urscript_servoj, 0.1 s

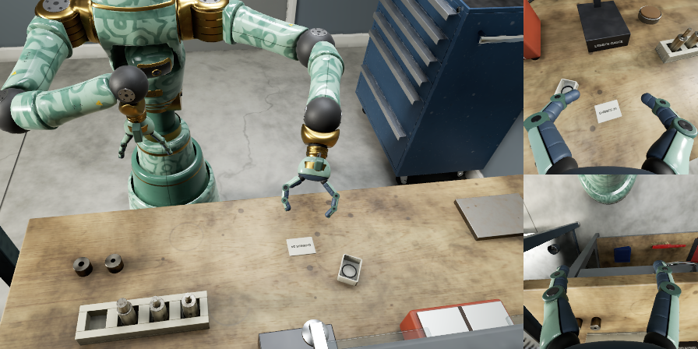R joints 84 18 -69 106 84 -110 -5, 357 6 969, 0 0 -100, 0 100 0, 83, tips 0 -50 96, 0 49 97. L joints 94 60 -84 78 -91 43 -91, 581 299 1014, 75 -25 -62, -32 -95 0, 60, tips 0 36 90, 0 -35 91. Torso joints 340. Camera 987 134 1585, -66 13 -74, 15 99 4
servoj([1.4620, 0.3155, -1.1993, 1.8541, 1.4598, -1.9175, -0.0881]) # right
rq_move(0) # right
set_thumb([0.000, -0.050, 0.096]) # right
set_index([0.000, 0.049, 0.097]) # right
servoj([1.6441, 1.0473, -1.4674, 1.3545, -1.5868, 0.7451, -1.5938]) # left
rq_move(72) # left
set_thumb([0.000, 0.036, 0.090]) # left
set_index([0.000, -0.035, 0.091]) # left
set_torso([0.340])

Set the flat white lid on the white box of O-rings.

servoj([1.4615, 0.3151, -1.2001, 1.8526, 1.4585, -1.9167, -0.0895]) # right
servoj([1.6421, 1.0451, -1.4669, 1.3503, -1.5856, 0.7436, -1.5970]) # left
rq_move(71) # left
